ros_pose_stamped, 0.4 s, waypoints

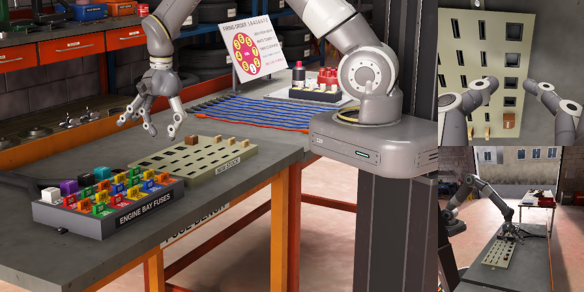R 266 -544 76, 2 -3 -100, 38 -93 3, 36, tips 0 -31 176, 30 122 159, 0 28 178, -30 121 160. Base. Camera 1146 988 563, -55 -78 -29, -82 58 -2
pose: {position: {x: 0.2663, y: -0.5443, z: 0.0755}, orientation: {x: 0.981, y: 0.193, z: 0.005, w: 0.017}}
gripper: {position: 0.0360}
thumb: {thumb_x: 0.0000, thumb_y: -0.0309, thumb_z: 0.1757}
index: {index_x: 0.0303, index_y: 0.1222, index_z: 0.1593}
middle: {middle_x: 0.0000, middle_y: 0.0284, middle_z: 0.1776}
ring: {ring_x: -0.0303, ring_y: 0.1208, ring_z: 0.1605}
base: {forward: 0.0000, left: 0.0000, turn_left: 0.000}

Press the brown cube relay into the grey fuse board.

pose: {position: {x: 0.1433, y: -0.6007, z: 0.0615}, orientation: {x: 0.981, y: 0.192, z: 0.003, w: 0.017}}
gripper: {position: 0.0358}
thumb: {thumb_x: 0.0000, thumb_y: -0.0311, thumb_z: 0.1753}
index: {index_x: 0.0303, index_y: 0.1251, index_z: 0.1565}
middle: {middle_x: 0.0000, middle_y: 0.0281, middle_z: 0.1775}
ring: {ring_x: -0.0303, ring_y: 0.1228, ring_z: 0.1584}
